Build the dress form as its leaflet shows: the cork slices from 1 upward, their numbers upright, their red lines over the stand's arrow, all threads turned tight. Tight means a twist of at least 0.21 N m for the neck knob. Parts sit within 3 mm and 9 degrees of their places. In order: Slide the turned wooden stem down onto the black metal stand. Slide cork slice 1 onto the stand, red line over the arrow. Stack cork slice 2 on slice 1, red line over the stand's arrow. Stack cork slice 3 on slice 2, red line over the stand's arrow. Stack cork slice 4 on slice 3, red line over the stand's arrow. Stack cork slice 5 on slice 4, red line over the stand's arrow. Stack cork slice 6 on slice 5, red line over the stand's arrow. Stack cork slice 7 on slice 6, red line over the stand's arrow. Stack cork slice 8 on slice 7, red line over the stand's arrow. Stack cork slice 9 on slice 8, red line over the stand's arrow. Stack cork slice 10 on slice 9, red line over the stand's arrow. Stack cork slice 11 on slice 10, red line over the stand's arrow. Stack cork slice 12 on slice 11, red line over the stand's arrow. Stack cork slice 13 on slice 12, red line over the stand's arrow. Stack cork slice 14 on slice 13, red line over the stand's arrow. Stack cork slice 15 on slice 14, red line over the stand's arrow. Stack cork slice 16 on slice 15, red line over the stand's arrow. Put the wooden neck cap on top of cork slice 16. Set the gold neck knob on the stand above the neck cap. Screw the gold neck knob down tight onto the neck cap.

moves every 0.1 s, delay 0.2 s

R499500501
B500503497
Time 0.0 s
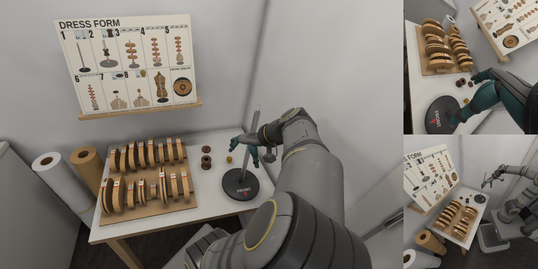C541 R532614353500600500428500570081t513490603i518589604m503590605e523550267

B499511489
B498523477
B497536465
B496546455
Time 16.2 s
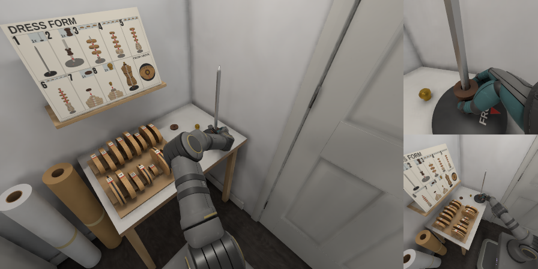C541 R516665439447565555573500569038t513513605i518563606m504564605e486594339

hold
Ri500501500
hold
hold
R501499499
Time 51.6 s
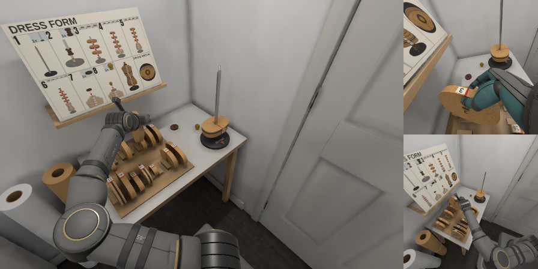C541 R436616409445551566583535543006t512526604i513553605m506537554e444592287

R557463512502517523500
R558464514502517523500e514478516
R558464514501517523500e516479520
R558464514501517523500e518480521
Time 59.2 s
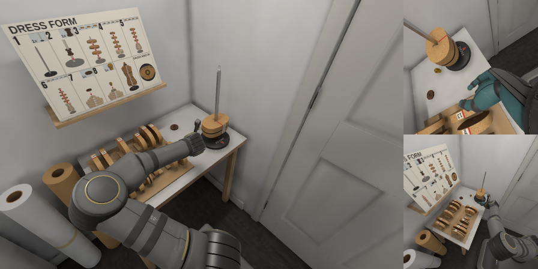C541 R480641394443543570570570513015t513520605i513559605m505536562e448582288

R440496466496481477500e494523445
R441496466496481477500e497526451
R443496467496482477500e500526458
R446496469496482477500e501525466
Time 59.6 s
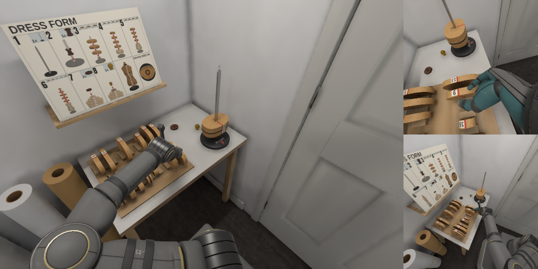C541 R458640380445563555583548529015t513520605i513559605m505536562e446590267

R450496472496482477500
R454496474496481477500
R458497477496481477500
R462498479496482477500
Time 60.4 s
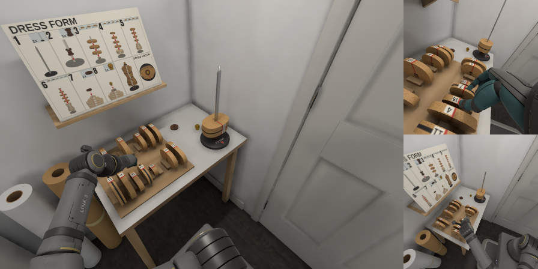C541 R426639360472592528577504564015t513520605i513559605m505536562e447602254

R498512501
hold
hold
hold
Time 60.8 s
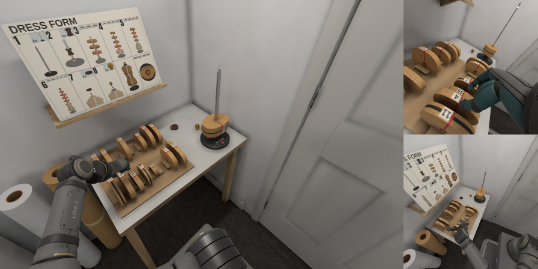C541 R423644358477594526573500568015t513520605i513559605m505536562e446604254

hold
hold
hold
R501499502
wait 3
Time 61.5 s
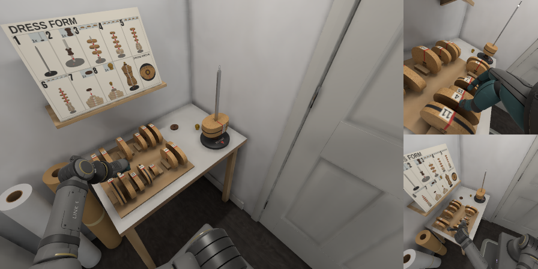C541 R423644359476594526573500568015t513520605i513559605m505536562e446604254

R500505501500499499500
R500510502499499499500
R499517503
R499520503t500504500i500499501
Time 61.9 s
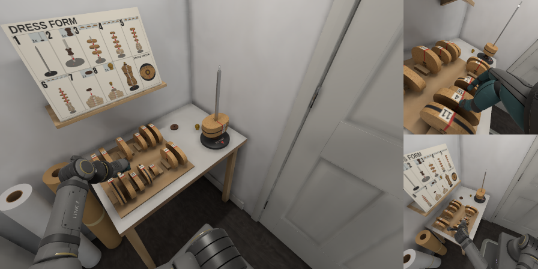C541 R423645359477594525573499568015t513520605i513559605m505536562e446605254

R499519502t500506500i500497501
R500515502t500506500i500496500
R500508501t500505500i500493500
Rt500505500i500493500
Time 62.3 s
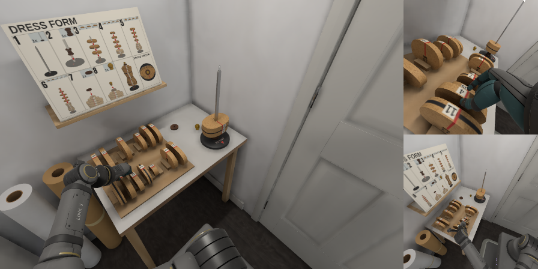C541 R423652360477594525573500568010t513524605i513557606m505536562e445607255

Rt500502499i500497499
Rt501508497i501493497m500500499
Rt501513496i502489496m500500497
R501498501t501515495i502487496
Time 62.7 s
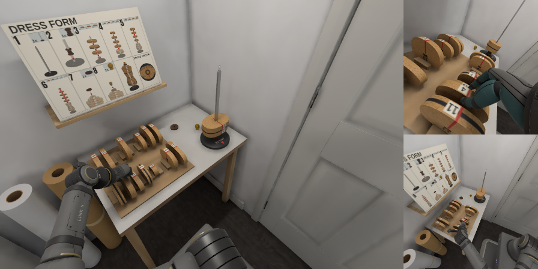C541 R423653360477594525573500568007t513525605i513554605m506536562e445607255

R501490501500500501500m500500497
R501479502500502502500m500500497
R504461504501506508500t501513496
R508446508501511515500m500500497e502476504
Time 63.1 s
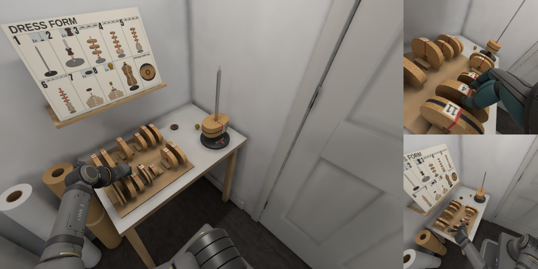C541 R423650360476594525573500568006t513527604i513554605m506536558e445606255

R514439512501514520500e503471507
R521440517501516522500e503470511
R528445521501517523500m500500498e504469514
R535450525501517523500e505469517
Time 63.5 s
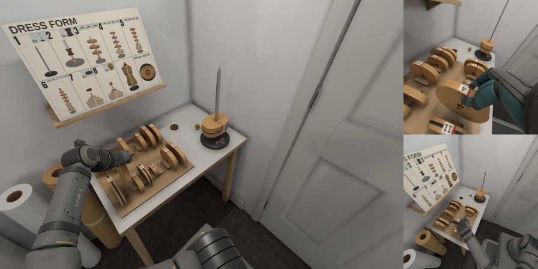C541 R426629364461587531581517556006t513527604i513554605m506536556e446596258

R542456529501517523500e506469520
R547460532502517523500m500501499e507470525
R551462535502517523500e508470529
R552464535502516523500e511470532
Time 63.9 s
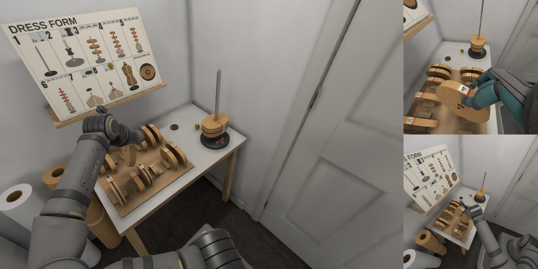C541 R440612374445572542583541538006t512527604i513554605m506537554e448584265

R552464535502516523500
R552464535502517523500
R552464535502517523500
R552464535502517523500
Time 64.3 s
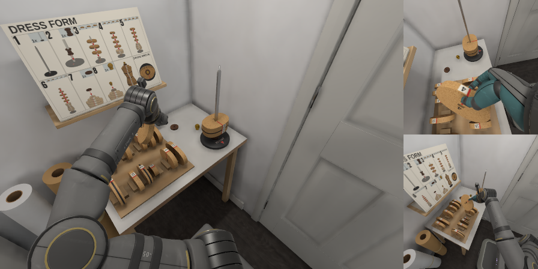C541 R458598387437554556574563523006t512527604i513554605m506537553e453573277

R552465534502517523500
R551464535502517523500e529480538
R551465535501516523500e532483539
R551464535502516523500e534486538
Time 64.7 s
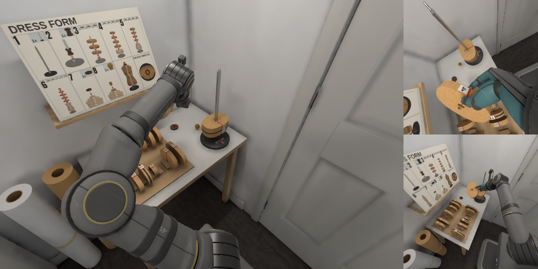C541 R477585400437534570556582510006t512527604i513554605m506537553e463564291

R551464534502517523500e537489537
R550464534502517523500e538493537
R550468535502516522500e539498538
R550475535502515521500e539504538
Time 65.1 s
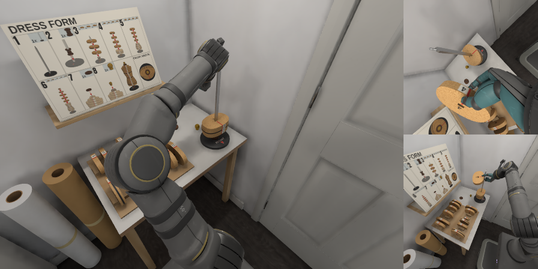C541 R496571413446516583531595502006t512527604i513554605m506537553e476560305

R550492534502514519500e536509536
R549508532501512516500e533513533
R540516526501509512500e525513526
R528516519501505508500
